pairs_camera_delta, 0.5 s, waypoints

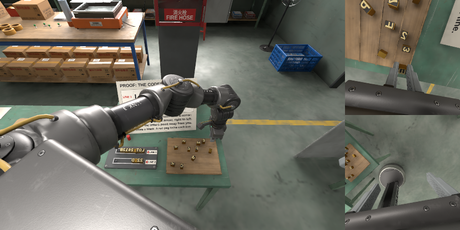R 463 133 343, 0 64 77, 88 36 -30, 110. L 208 119 803, 0 64 77, 0 -77 64, 19. Base. Head 28 50. Camera 744, 0 -64 -77

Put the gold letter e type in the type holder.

R: position x=+0 y=+0 z=+0 | L: position x=-170 y=+20 z=-45 rotation rx=-0.5 ry=+0.1 rz=+0.3 grip=-9 | base forward=+0 left=+0 turn_left=+0.0 | head pan=-0.1 tilt=+0.0
